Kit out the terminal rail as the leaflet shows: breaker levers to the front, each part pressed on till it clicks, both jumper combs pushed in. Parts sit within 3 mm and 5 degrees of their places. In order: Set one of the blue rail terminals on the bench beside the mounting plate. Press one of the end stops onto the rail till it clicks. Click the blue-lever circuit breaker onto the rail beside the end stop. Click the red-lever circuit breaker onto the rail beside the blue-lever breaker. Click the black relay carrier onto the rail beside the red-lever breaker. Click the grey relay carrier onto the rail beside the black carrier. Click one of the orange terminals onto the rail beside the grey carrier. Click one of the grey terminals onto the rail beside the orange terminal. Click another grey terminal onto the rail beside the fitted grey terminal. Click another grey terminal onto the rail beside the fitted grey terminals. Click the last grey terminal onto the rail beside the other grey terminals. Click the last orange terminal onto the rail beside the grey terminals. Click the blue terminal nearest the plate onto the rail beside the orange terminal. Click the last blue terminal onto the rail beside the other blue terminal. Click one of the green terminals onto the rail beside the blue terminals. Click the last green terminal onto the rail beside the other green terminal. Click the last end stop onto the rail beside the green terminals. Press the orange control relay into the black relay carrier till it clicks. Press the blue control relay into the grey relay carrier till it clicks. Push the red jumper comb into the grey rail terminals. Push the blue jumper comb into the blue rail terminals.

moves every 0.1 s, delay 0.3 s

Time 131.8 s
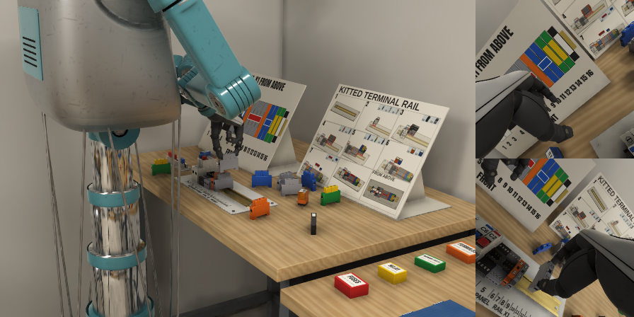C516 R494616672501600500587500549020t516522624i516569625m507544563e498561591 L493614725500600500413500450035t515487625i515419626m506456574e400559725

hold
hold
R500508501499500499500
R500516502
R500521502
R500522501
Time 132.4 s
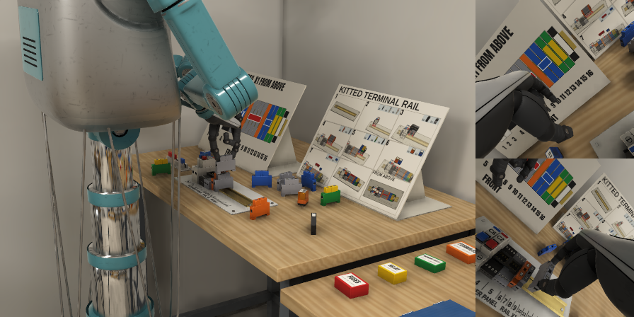C516 R494619673500600500587500549020t516522624i516569625m507544563e497561592 L493614725500600500413500450035t515487625i515419626m506456574e400559725

R500518501
R499512502
R499508502500500500500
R499507501
R500509500
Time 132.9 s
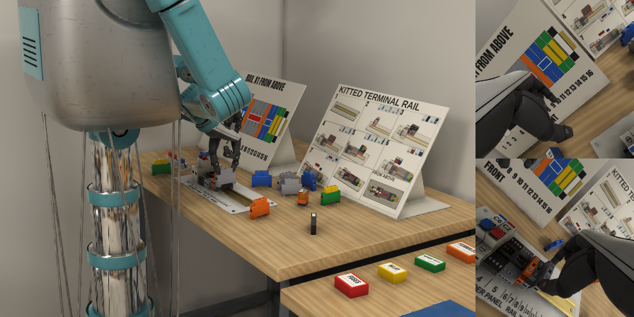C516 R493628674501600499587500549020t516522624i516569625m507544563e493563594 L493614725500600500413500450035t515487625i515419626m506456574e400559725

R499510499
R499509498499500500500
R499511498e499499503
R499512497
R499513496
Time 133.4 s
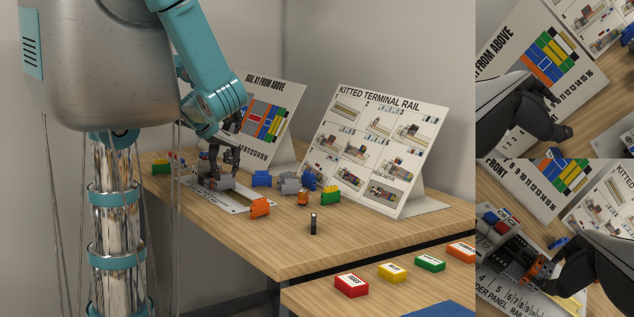C516 R493632674501600499587499549020t515522624i515569625m507544563e492563594 L493613725500600500413500450035t515487625i515419626m506456574e400559725

R499514496498500501500
R499515495
hold
hold
R499509497t501511498i502489498 L499489498
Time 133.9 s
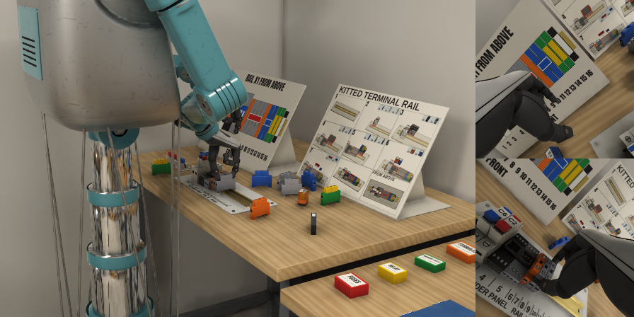C516 R493632674501600499587499549020t515522624i515568625m507544563e492563595 L493613724500600500413500450035t515487625i515419626m506456574e400559725

R500503499t500499500i500499500 L496476495
R501501500i500501500 L491461488
Rt500498500i500501500 L486453482
R500500499t500499500i500502500 L483459479
Rt500498500i500503500 L484471478
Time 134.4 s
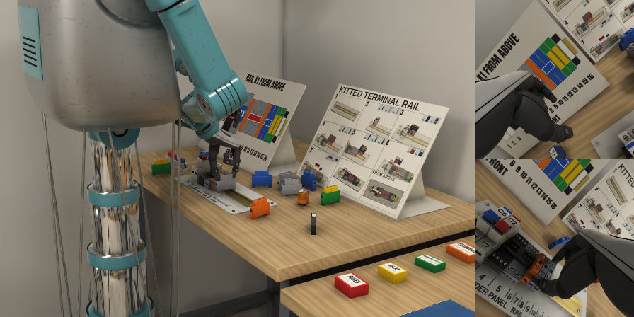C516 R494632674500600498587501549023t515519624i515570625m507544563e492563595 L490601721500600500413500450035t515487625i515419626m506456574e398558727

R500499500t500493500i500510500m500499504 L488484483
R500497500t500498500i500505500m500499506 L492493489
R500489500t500494500i500508500m500500506 L496498495
R501479500t500497500i500504500m500500506
R503464499m500500505e514494496
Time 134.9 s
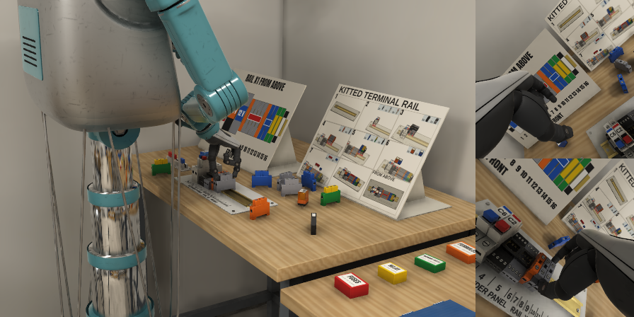C516 R493631674500600498587501549031t515515624i515577625m507543566e492563595 L484590712500600500413500450035t515487625i515419626m506456574e395558726

R507452496e519491495
R513446491m500500502e522489491
R519445486e524487487
R527449479500500500500e527485481
R532455473e527483473
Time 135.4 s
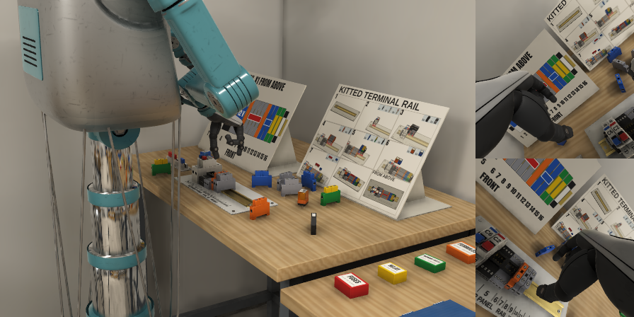C516 R498607671501600498587501549035t515512624i515581625m507543573e500559592 L483590712500600500413500451035t515487625i515419626m506456574e395558726

R536463466500500500500e525481464
R538471460m500500501e522479455
R536483455501500500500e517477448
R532493454
R524502462
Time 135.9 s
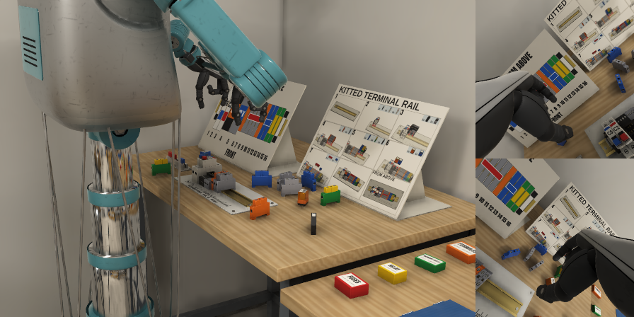C516 R516587654501600499587500550035t515512624i515581625m507543574e514549574 L483590712500600500413500451035t515487625i515419626m506456574e395558726

R515508473
R508510485
R503509493
hold
R500502499
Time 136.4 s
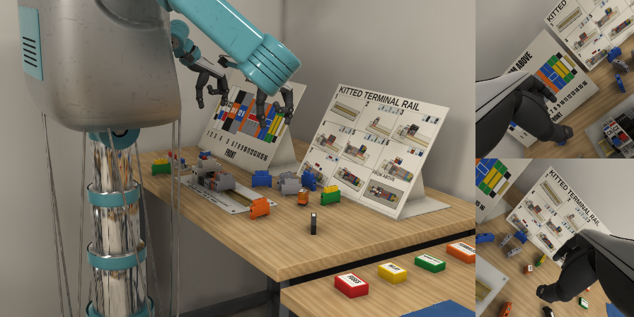C516 R525589638500600500587500550035t515512624i515581625m507543575e515541553 L483590712500600500413500451035t515487625i515419626m506456574e395558726

hold
hold
hold
R500504501e495510499 L500505500e499506497
R500512501e488524499 L500512500e498517491
R500520500e485534498 L500519500e497526487
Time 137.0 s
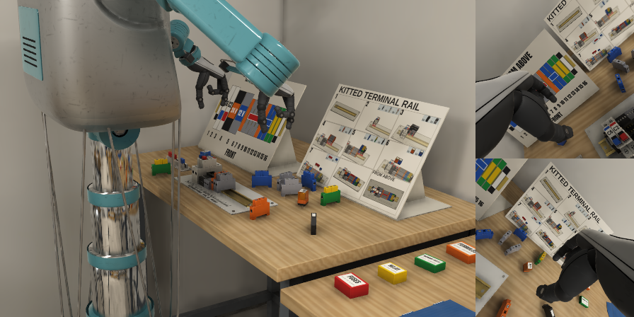C516 R525590638501600500587500550035t515512624i515581625m507543575e515541552 L483590712500600500413500451035t515487625i515419626m506456574e396558726

R501525499e484537498 L500525500e497529486
R500525500e485536499 L500526500e497528488
R500522500e488532500 L500522500500500500500e498526491
R500520501500500500500e490530501 L500520500e499525492
R500519500e491529501 L500519500e500524493
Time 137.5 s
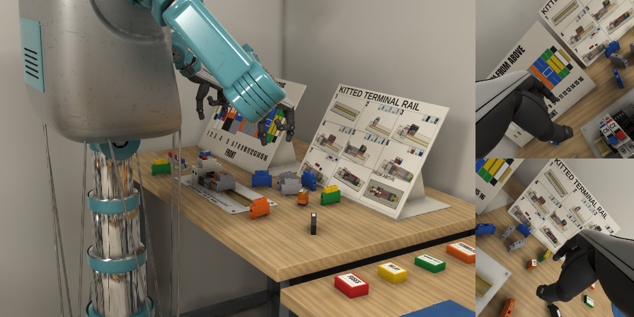C516 R525601638500600500587500550035t515512624i515581625m507543575e507558552 L483601712500600500413500451035t515487625i515419626m506456574e394571720

R500520500e490529501 L500520500e500525492
R500521500e488531502 L500521499e499525490
R500518500e487531502 L500519500e500525489
R500512500e488530504 L500512500e502525490
R500505500e488522504 Le502517491
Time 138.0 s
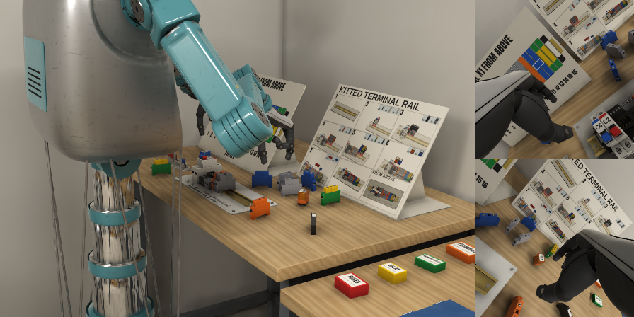C516 R525612638500600499587500550035t515512624i515581625m507543575e502574553 L483612712500600500413500450035t515487625i515419626m506456574e394584716

Re492509502
hold
hold
hold
R503501512500499500500 L498499509500504500500
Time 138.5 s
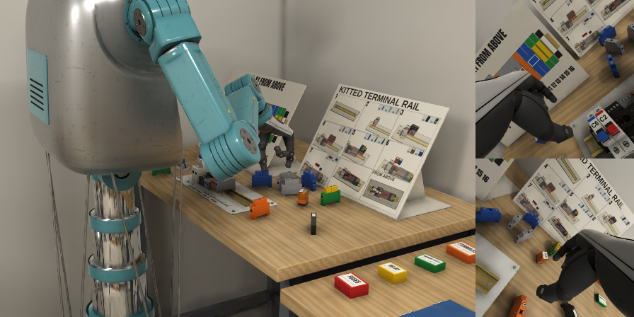C516 R525615638500600500587500550035t515512624i515581625m507543575e497583554 L483615712500600500413500451035t515487625i515419626m506456574e394591712

R506501527500498500500 L497498517500507500500
R510501545500497500500 L497498517500507500500
R513502558501496500500 L498499512499505500500
R515503565501495500500 L499500506
R514506565500495500500
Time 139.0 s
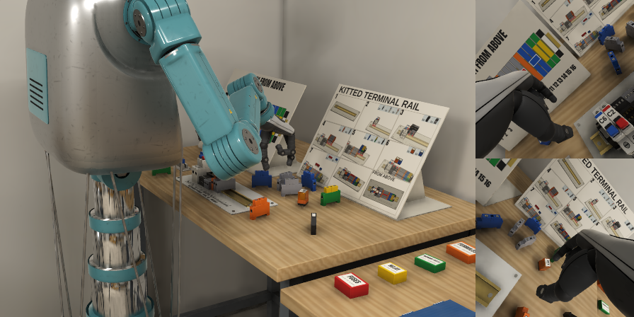C516 R529615652500600500585500552035t515512624i515581625m507543575e499586565 L482614718500600500409500458035t515487625i515419626m506456574e392589717

R511510555501496500500
R509513541501497500500
R506513524
R503511510
R501507502
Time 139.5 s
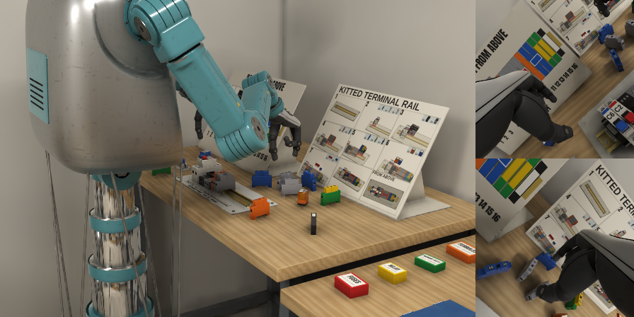C516 R535620680499600499581501558036t515512624i515581625m507543575e503584594 L482614719500600499409500459035t515487625i515419626m506456574e391588719

R500503500
hold
hold
R500506500t500501500i500499500
R500512500500499499500t501507500i501493500m500500499
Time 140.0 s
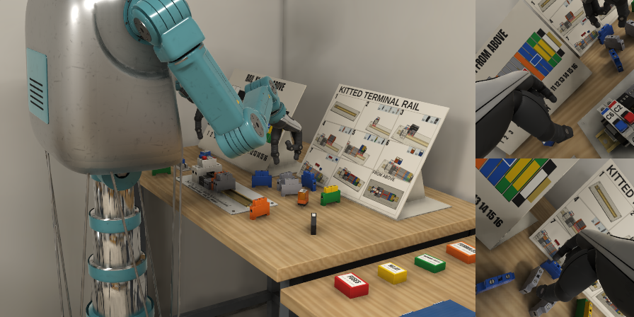C516 R535622682500600500581500559036t515512624i515581625m507543575e502584596 L482614718500600499409500459035t515487625i515419626m506456574e391588719

R500516500t500503500i500498500m499500500
R500517500t500505500i500495500m500500499e500501498
R500517501t501513499i501488499m500500497
R501514500t500502500i500498500m500501500
R500509500t500508499i500492499m500500499
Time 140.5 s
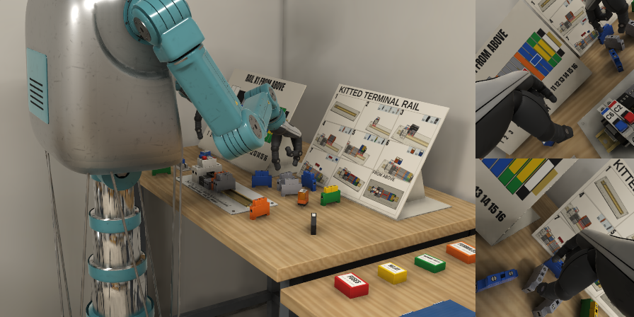C516 R535629682500600500581500559030t515516624i515577625m506543574e501585595 L482614718500600499409500459035t515487625i515419626m506456574e391588719

R500505500t500501500i500498500m500500502
Rt500506499i500493499m500500499
Rt501507499i501493499m500500498
Rt501509499i501491499m500500497
Rt501510499i501490499m500500497
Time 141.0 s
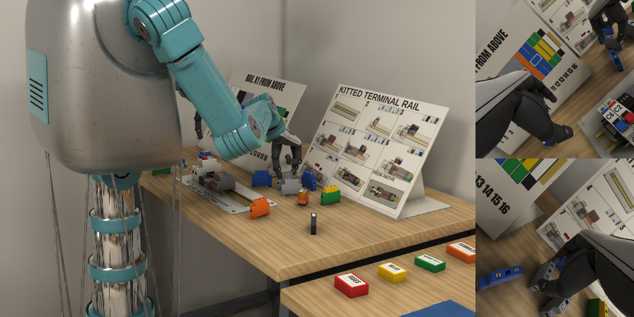C516 R535633682501600500581499559021t515522624i515571625m506544572e501585595 L482614718500600499409500459035t515487625i515419626m506456574e391588719

Rt501511498i501489498m500500497
Rt500513498i501487497m500500497
R500500499t501515497i502486496m500500497
R499491499
R496479499t501517496i502484496m500501498
R486466496500501500500
